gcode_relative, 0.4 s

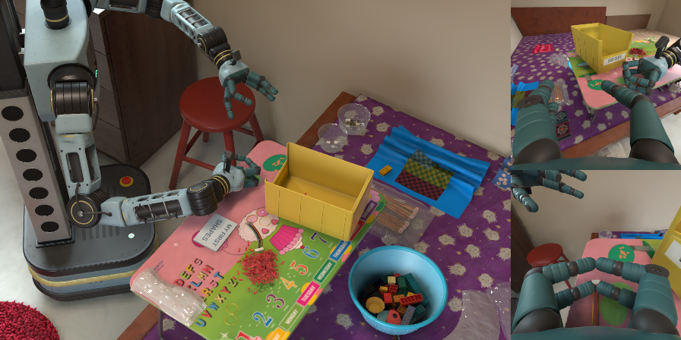R 497 -325 756, 64 71 -29, 75 -67 0, 0, tips 19 -7 109, 19 7 108, -19 8 109, -19 -9 110. L 535 -182 839, 36 -87 -34, -93 -38 0, 64, tips 19 14 131, 19 -66 131, -19 -66 131, -19 67 131. Camera 274 -1676 2259, 12 66 -75, 98 -18 0

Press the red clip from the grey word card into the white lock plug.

T1 G91 G1 X0.0 Y0.0 Z0.0 A0.0 B0.0 C0.0 S14.8
T1 M100 (thumb) 0.0 -9.5 0.3
T1 M100 (index) 0.0 9.4 1.2
T1 M100 (middle) 0.0 10.1 2.0
T1 M100 (ring) 0.0 -10.1 2.0
T2 G91 G1 X0.0 Y0.0 Z0.0 A0.0 B0.0 C0.0 S64.2
